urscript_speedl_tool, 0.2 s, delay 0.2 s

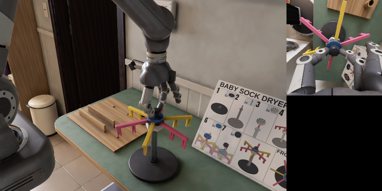R 46 409 687, 2 100 3, 59 -4 81, 28, tips 0 -27 176, 30 102 173, 0 24 177, -30 102 173. Base. Camera 1497, 0 46 89, 100 -1 0

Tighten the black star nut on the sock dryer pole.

speedl(in_tool([-0.002, -0.001, 0.001, 0.00, -0.07, 2.12]), a=5)
rq_move(233)
set_thumb([0.000, 0.000, 0.000])
set_index([0.000, -0.021, 0.010])
set_middle([0.000, 0.000, 0.000])
set_ring([0.000, -0.014, 0.004])
set_base([0.000, 0.000, 0.00])
